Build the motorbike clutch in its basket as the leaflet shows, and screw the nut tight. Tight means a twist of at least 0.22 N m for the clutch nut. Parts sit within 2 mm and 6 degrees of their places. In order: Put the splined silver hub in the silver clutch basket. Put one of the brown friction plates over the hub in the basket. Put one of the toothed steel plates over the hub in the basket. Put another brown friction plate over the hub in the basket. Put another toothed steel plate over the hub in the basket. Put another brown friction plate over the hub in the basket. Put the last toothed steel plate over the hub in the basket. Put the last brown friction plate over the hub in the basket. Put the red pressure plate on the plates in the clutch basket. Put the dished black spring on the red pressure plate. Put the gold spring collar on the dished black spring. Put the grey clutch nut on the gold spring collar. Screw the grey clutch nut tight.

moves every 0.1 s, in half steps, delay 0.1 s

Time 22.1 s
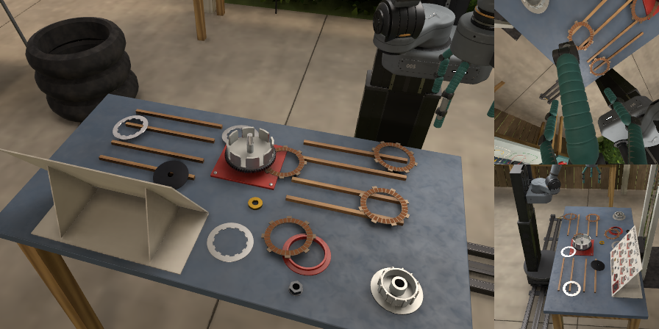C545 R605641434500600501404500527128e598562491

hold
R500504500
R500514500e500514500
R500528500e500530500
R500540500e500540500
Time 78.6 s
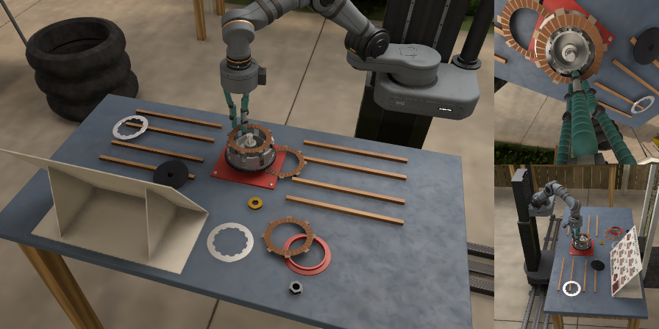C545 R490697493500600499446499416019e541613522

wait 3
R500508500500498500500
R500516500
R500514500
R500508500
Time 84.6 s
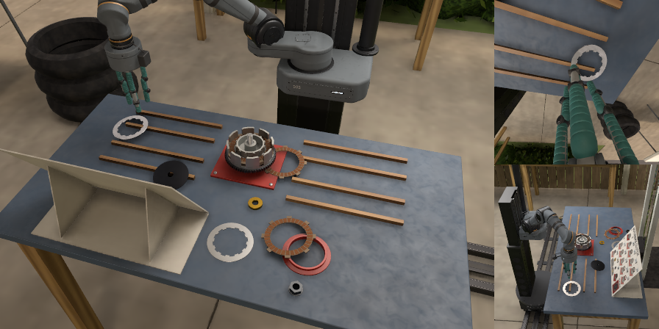C545 R410697522503600501421503438051e461614546

R486520500502536498540
R486518500502536498540
R484518500504536498540
R484520500504536498540
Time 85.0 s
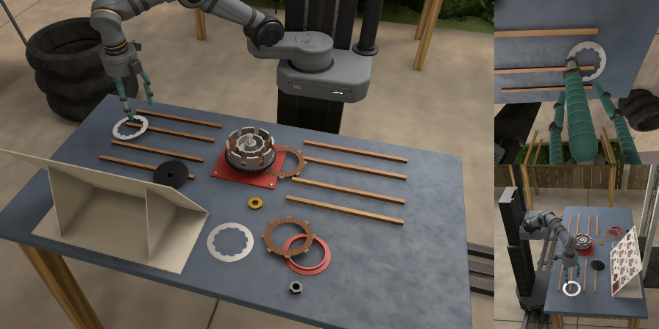C545 R407701521506600502407506464087e456619544

R486520500502536498532
R484520502502536498500
R484518500502536498500
R484518500502536498500
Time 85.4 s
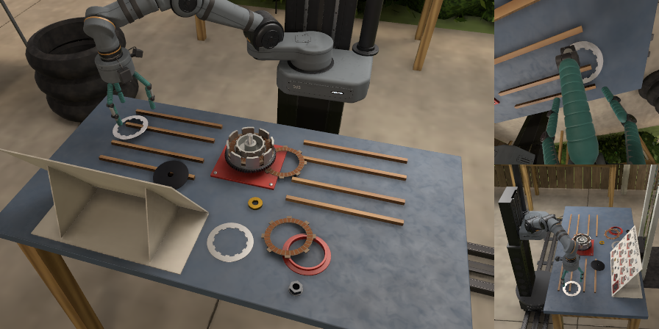C545 R404706522508600502401509491122e452624542

R486518500502536498500
R484520502502536498500
R486520500502532500500
R488518500502524500500
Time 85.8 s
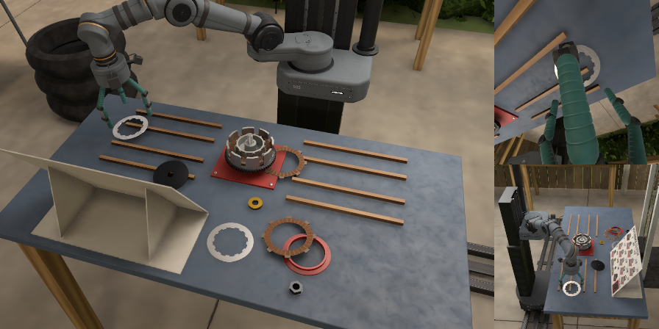C545 R400710522511599501403511523128e447632540

R494516498500516500500
R496516500500508500500
R498510500
R498504500
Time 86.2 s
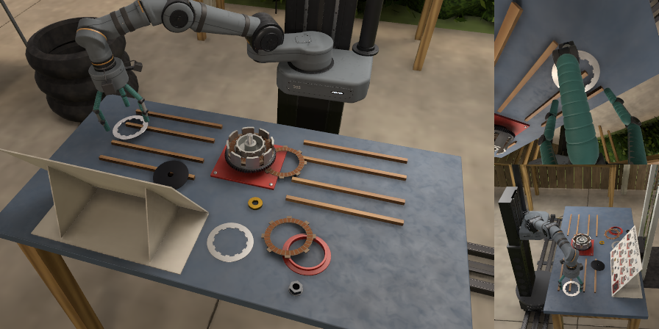C545 R399714522512599501406511533128e446634540

R500502500
hold
hold
hold
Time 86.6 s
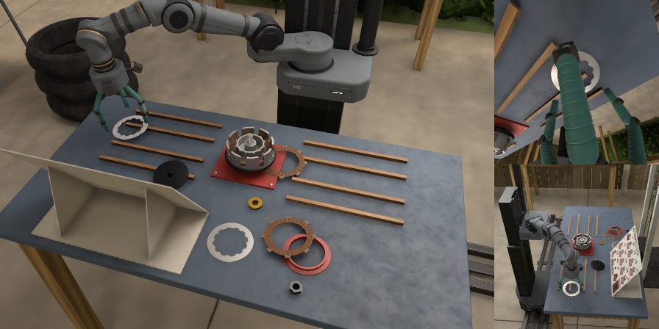C545 R399714522511599501406511532128e446634540

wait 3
R502518498e496512504
R504534496500502498500
R504532498
R502520498
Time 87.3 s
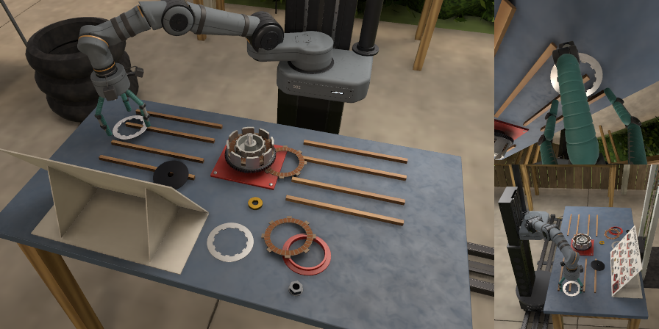C545 R399719521512599501406511533128e445636540

R502510498
R500504500
hold
hold
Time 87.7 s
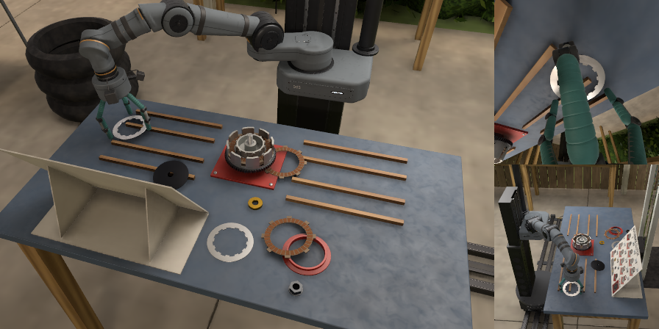C545 R400721521512599501406511533128e445637540

hold
R500500502500500500477
hold
hold
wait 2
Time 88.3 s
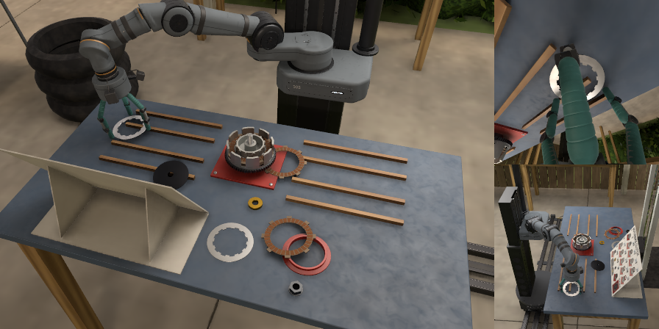C545 R399721521512599501406511533117e445637540

hold
hold
hold
hold
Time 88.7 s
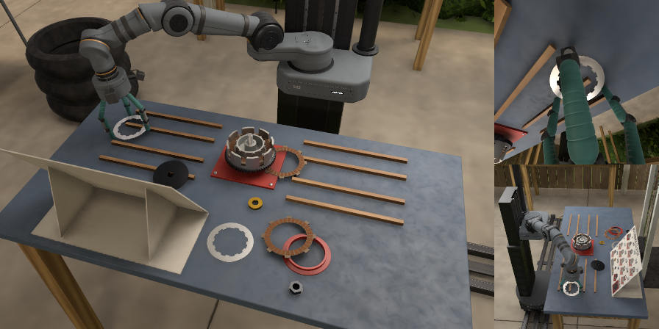C545 R399721521512599501406511533116e445637540

hold
R504472498
R514442494
R538426484500502502500
R566430473500504502500
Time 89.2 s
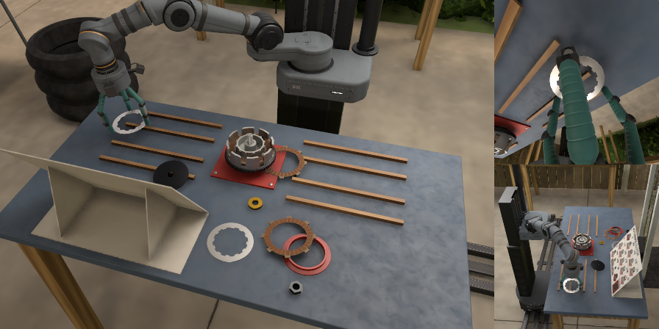C545 R403711519511599500407511534116e449629541

R584444465502506502500
R594460461500508500500
R598470459500506500500
R598472459500506500500e568452503
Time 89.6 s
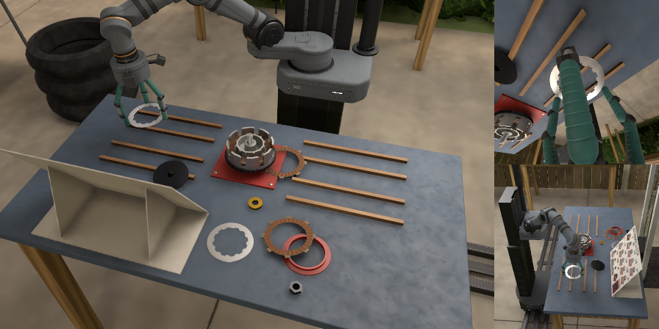C545 R420702513509600500408508538116e461615541

R599470457500506500500
R596472459500506500500
R599472457500506500500
R601472457500506502500
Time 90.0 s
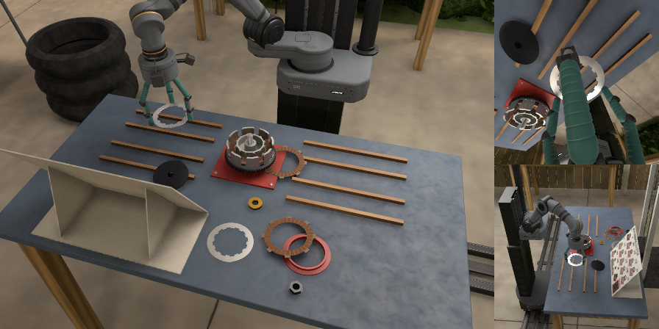C545 R441696504507600500410506542116e476605541

R598472459500506502500
R596472459500506500500
R596472459500506500500
R596474459500506502500
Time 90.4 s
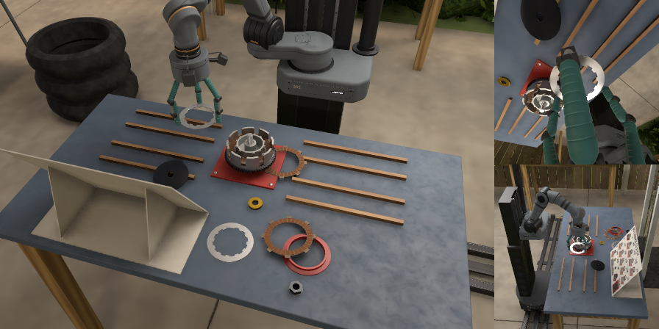C545 R463690495504600499412504547116e490598541

R600478459500506502500
R600488459500506500500
R599504457500506500500e530500480
R590522459500506502500e524508474
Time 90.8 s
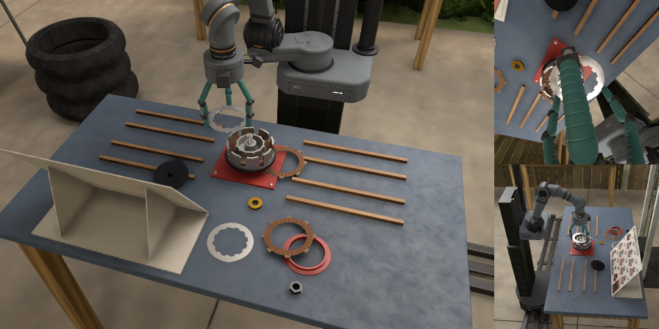C545 R485686485501600499414502551116e500594540

R566544473e516510472
R536558486498502498500e506510474
R512550494
R500532498
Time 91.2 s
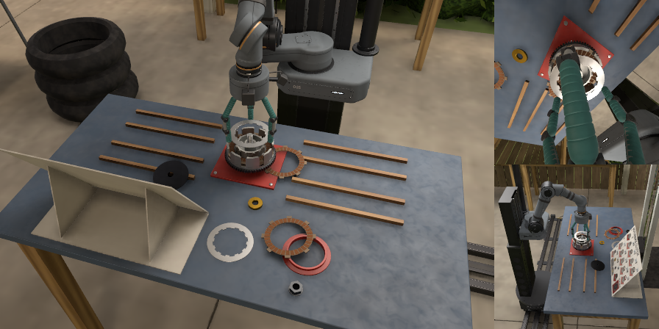C545 R497696480500600500416500554116e504596534

R498514502
R500506502
hold
hold
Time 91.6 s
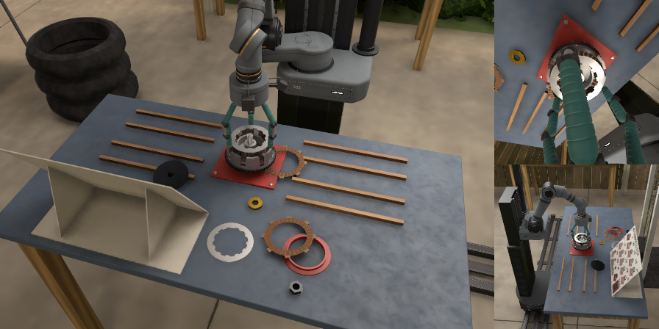C545 R497699480501600499416501554116e504597532

R498500500
hold
R500500500
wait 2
R500508500500500502500
R498516500
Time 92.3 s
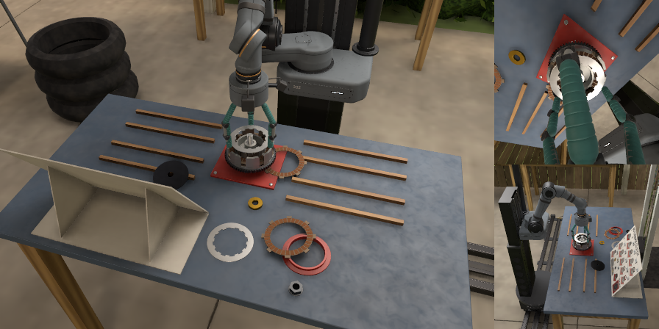C545 R497699480500600499416501554116e504597532

R498514500
R500506500
hold
hold
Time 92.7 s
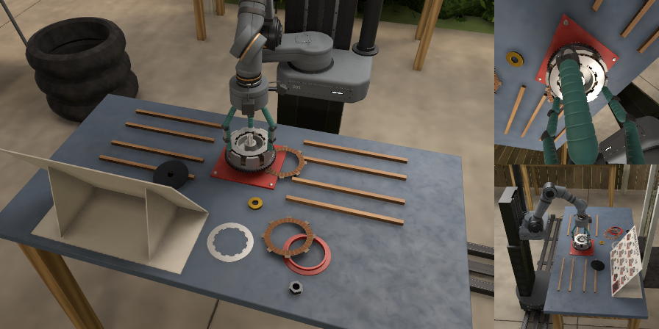C545 R497702480500600499416500554116e504598531

hold
R500500500498500500515
hold
hold
hold
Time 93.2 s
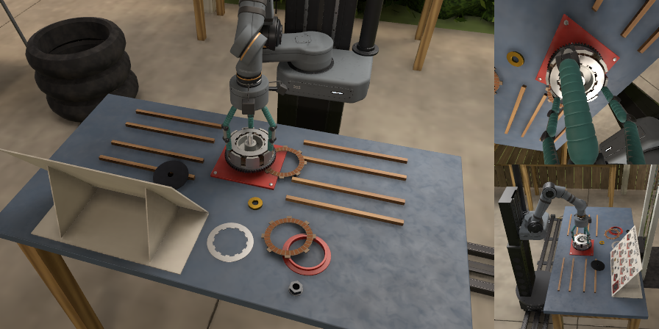C545 R497702480500600498416501554119e504598531

hold
hold
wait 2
R500474500
R500444498
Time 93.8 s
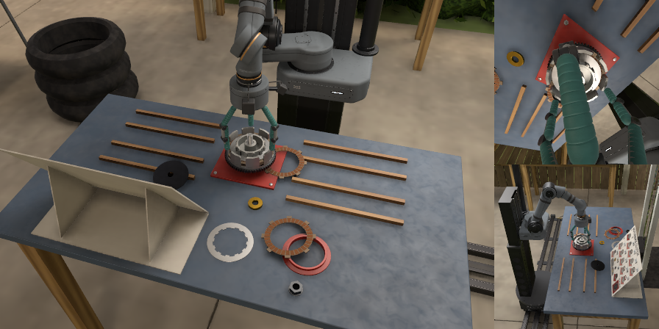C545 R497702480500600498416501554128e504598532

R504420490500498500500
R508414476500492500500
R521440446500486500500
R533476420498480500460
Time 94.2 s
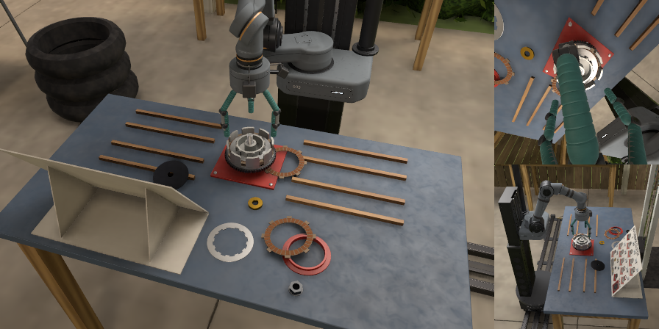C545 R497686478500600497414501551128e505595535

R537506406498476500460
R539520406496476500460
R539528406496476500460
R537532408494476498460
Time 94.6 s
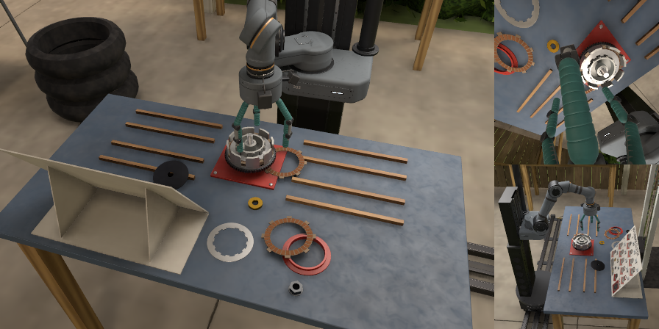C545 R505685459501600496407502536115e508598519

R537536408494476498460
R535536408494476500460
R537536406494476500460
R537536408494476500460
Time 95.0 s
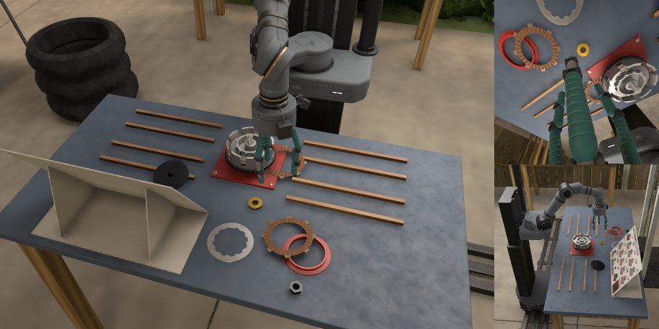C545 R513692439503600494402504519080e512606501

R537536408492476498500
R537534408492476498500e519560428
R535534408494476500500e525562424
R535536410494476500500
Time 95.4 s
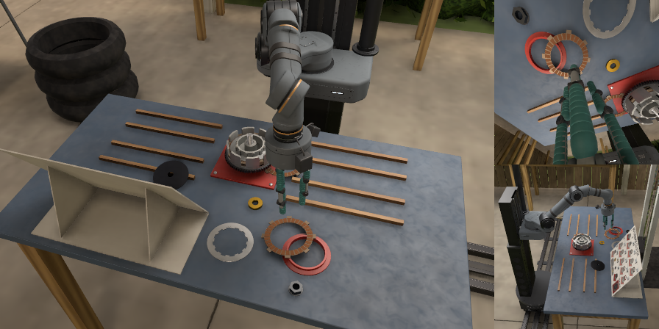C545 R521700420506600492400506501043e517618484

R531534422494480500500
R525530438494484500500
R512522464494490500500
R504516482
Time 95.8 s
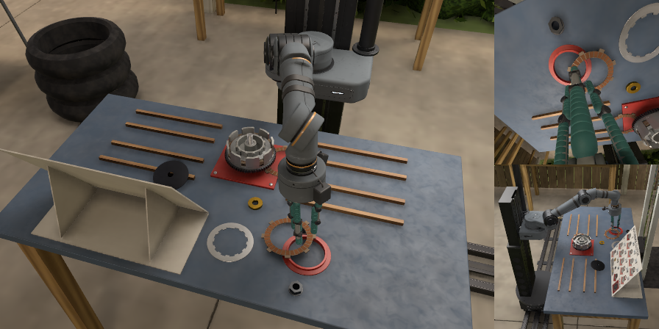C545 R528707403507599491401506485040e523629469

R500510494
hold
R500502500
hold
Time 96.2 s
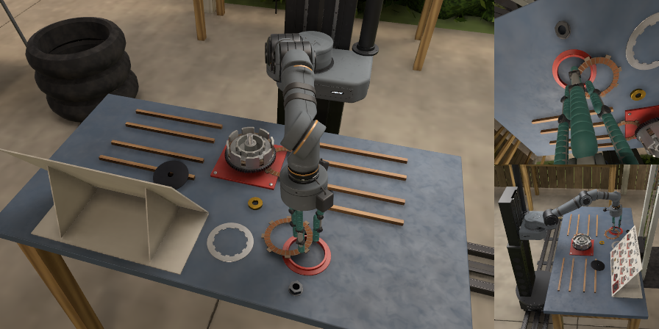C545 R528710401508599489402506484040e523631468

hold
hold
hold
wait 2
R502518496502500498500
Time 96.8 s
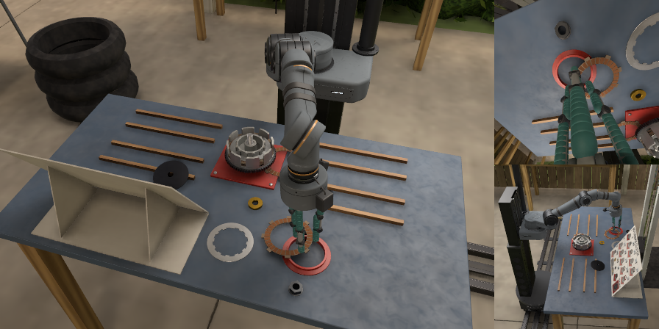C545 R528710401508599489401506484040e523631468

R504532494504500496500
R502532494
R502522496
R502510500
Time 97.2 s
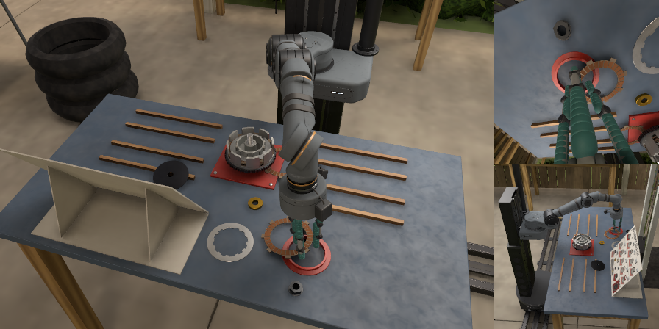C545 R529716400509599491402508484040e523635465

hold
R500502500
hold
hold
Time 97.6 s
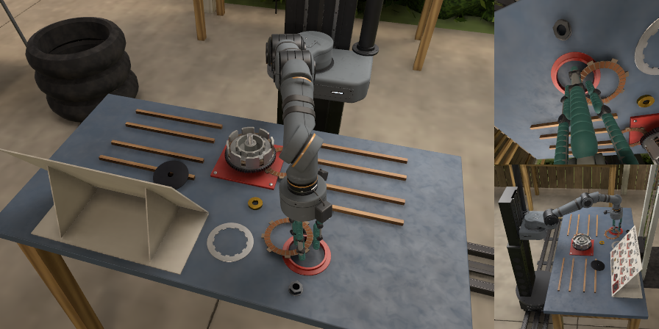C545 R529717400509599491402508484040e523636465

R500500500500500500469
hold
hold
hold
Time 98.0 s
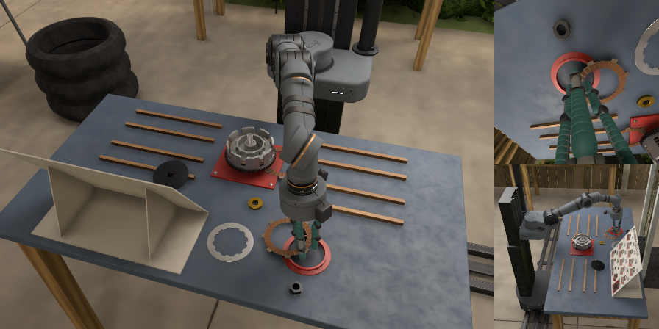C545 R529717400509599491402508484027e523636465

hold
hold
hold
hold
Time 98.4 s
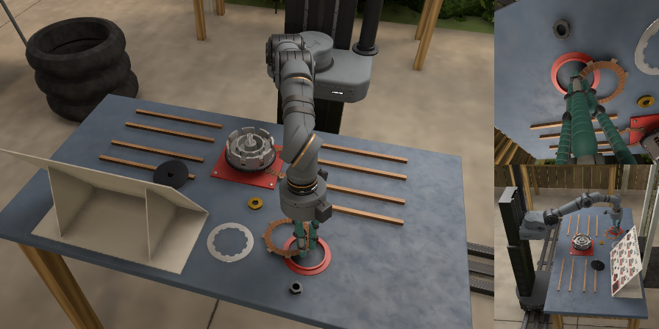C545 R529717400509599491402508484020e523636465

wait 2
R496470506
R492440518500502500500
R483428546502504502500
R475432572504506502500
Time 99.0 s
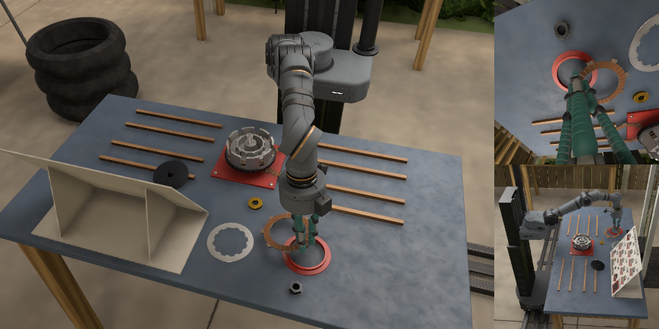C545 R528710402509599490402508484019e522631468

R467438586506506502500
R463448592508506502500
R465454596508508502500e473448576
R465456596508508502500
